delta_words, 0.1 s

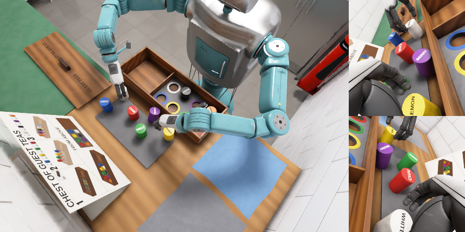R -213 761 504, 0 100 0, 22 0 -98, 61, tips 15 9 125, 21 85 126, 4 85 125. L 4 760 305, 0 100 0, 95 0 -31, 60, tips 15 -10 124, 21 -84 125, 4 -85 125. Base. Camera 844, 3 90 43, 100 -3 0

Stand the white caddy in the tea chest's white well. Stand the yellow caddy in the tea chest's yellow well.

R down 11 close 5t500504500i500497500m500499500 L down 11 tipaway 0 close 3t500498500i500501500m500501500 B500500500
